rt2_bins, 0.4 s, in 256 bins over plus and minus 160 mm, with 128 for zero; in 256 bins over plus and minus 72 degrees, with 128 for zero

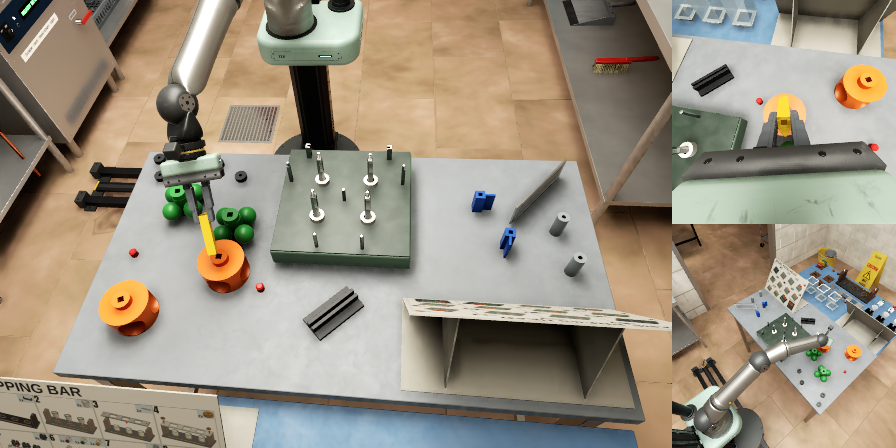R 856 -43 171, 62 16 -76, 25 -97 1, 17. Base. Camera 1370 330 912, -56 -11 -82, -10 99 -7

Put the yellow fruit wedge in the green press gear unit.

0 136 121 136 128 125 125 234 128 128 128
